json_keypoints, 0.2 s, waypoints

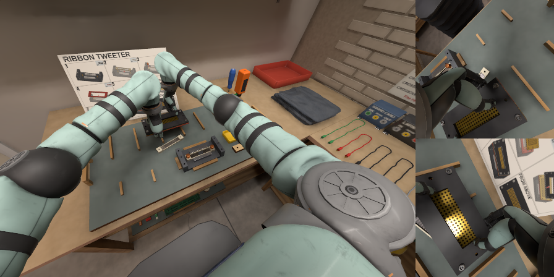R 616 -191 91, -58 -12 -81, 79 17 -59, 26, tips 12 20 104, 18 58 106, 3 58 106. L 563 -80 91, 59 6 -81, 80 9 59, 25, tips 13 -21 104, 18 -58 105, 3 -58 105. Base. Camera 135 -44 515, 52 -37 -77, -51 -86 7
{"right": {"points": [685.9, -175.8, 187.6, 598.3, -194.4, 104.5, 634.3, -186.7, 77.4], "thumb": [12.5, 19.7, 104.1], "index": [17.6, 57.9, 105.8], "middle": [3.3, 58.2, 105.7]}, "left": {"points": [492.7, -87.1, 187.6, 581.1, -77.6, 104.0, 545.1, -81.5, 77.5], "thumb": [12.8, -20.6, 104.3], "index": [17.5, -58.1, 105.0], "middle": [3.1, -58.2, 105.3]}, "base": [0.0, 0.0, 0.000]}

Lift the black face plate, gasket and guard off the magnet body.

{"right": {"points": [686.4, -176.0, 187.9, 600.4, -194.3, 103.6, 633.4, -187.1, 78.8], "thumb": [13.0, 21.4, 103.7], "index": [17.6, 53.4, 105.0], "middle": [3.3, 58.8, 105.6]}, "left": {"points": [493.3, -87.6, 187.9, 575.5, -78.7, 99.7, 551.3, -81.3, 82.0], "thumb": [12.8, -24.0, 103.6], "index": [16.8, -52.4, 103.4]}, "base": [4.6, 8.1, -0.006]}
